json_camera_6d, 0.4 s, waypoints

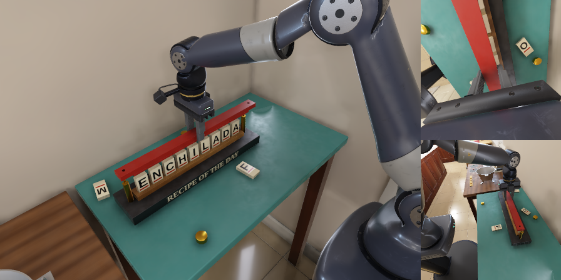R -41 -20 783, 3 78 63, -66 -45 59, 32. Camera 626, -3 -78 -62
{"arm": {"position": [-0.041, -0.020, 0.783], "rotation": [-0.747, 0.434, -0.504, -0.664, -0.454, 0.593], "gripper": 0.032}}

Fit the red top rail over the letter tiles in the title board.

{"arm": {"position": [-0.053, -0.019, 0.800], "rotation": [-0.746, 0.433, -0.506, -0.665, -0.453, 0.593], "gripper": 0.015}}
